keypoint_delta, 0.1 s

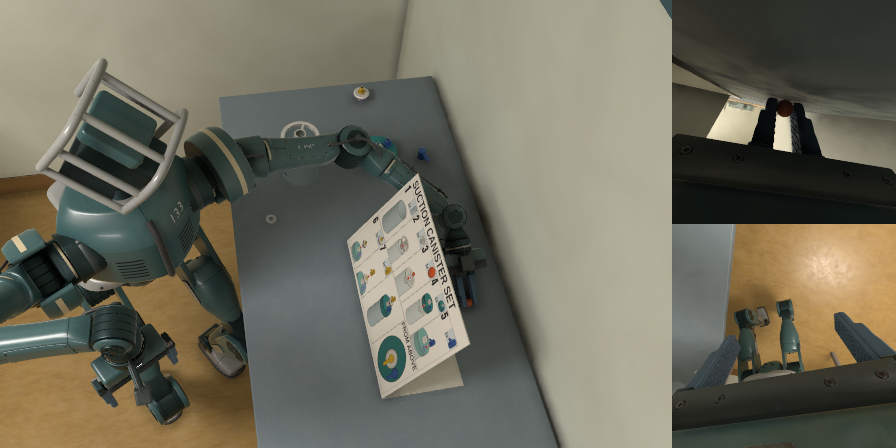R -291 1154 408, 0 100 0, -76 0 -65, 110. L 384 1487 731, 22 51 -83, 97 1 26, 17. Base. Camera 1502, 3 84 54, 100 -4 0

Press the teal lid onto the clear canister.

L498479509495502499504502503 B500500500
